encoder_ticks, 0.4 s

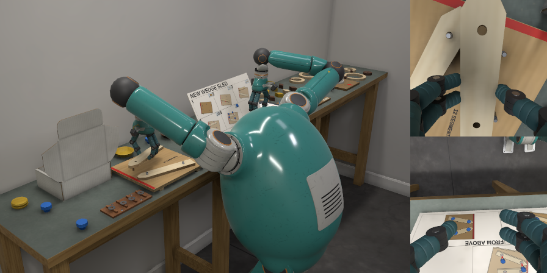R joints 136 119 -99 127 111 -99 -54, 318 -398 168, 0 0 -100, 0 100 0, 49, tips 0 -34 146, 12 32 147, -12 32 147. L joints 136 53 -116 96 -59 66 71, 503 116 85, -1 0 -100, 97 25 0, 36, tips 0 27 145, 12 -26 146, -12 -26 146. Torso joints 435. Base. Camera -727 1209 865, 59 -70 -40, -76 -64 0
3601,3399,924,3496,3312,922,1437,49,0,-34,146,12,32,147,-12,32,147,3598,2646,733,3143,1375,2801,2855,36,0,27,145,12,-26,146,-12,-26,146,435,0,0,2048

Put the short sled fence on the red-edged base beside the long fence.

3602,3399,925,3497,3312,921,1437,49,0,-33,146,12,33,147,-12,33,147,3560,2578,732,3030,1392,2799,2801,21,0,7,138,12,-9,141,-12,-8,141,435,0,0,2048
